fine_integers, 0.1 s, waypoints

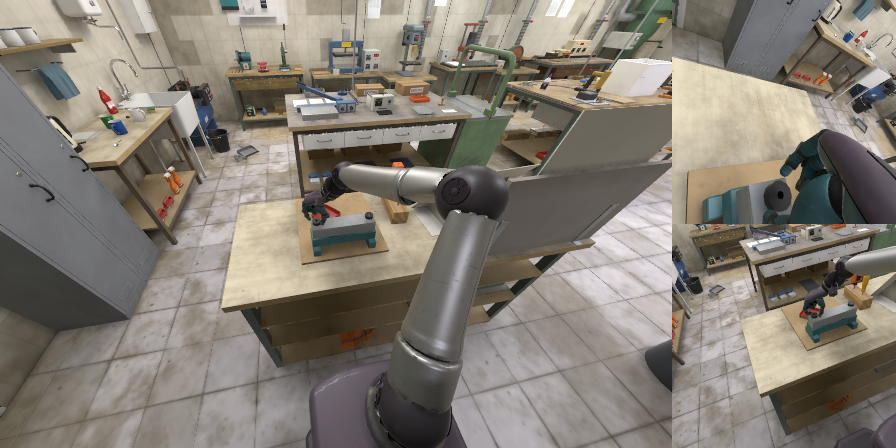R 620 99 158, -1 -2 -100, 64 77 -2, 25, tips 15 19 124, 15 74 126, 7 43 74, -10 40 66, -21 40 59. Base. Camera 23 138 708, 71 -14 -69, -19 -98 0
62019,9894,15810,10603,29555,-373,2487,1496,1893,12413,1536,7445,12550,656,4316,7366,-963,4044,6622,-2088,3959,5922,0,0,0

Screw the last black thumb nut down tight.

62132,9633,15606,-2624,31299,-17,2548,1437,1912,12420,1536,7516,12545,655,4316,7466,-964,4043,6622,-2153,3970,5868,6,-34,-2
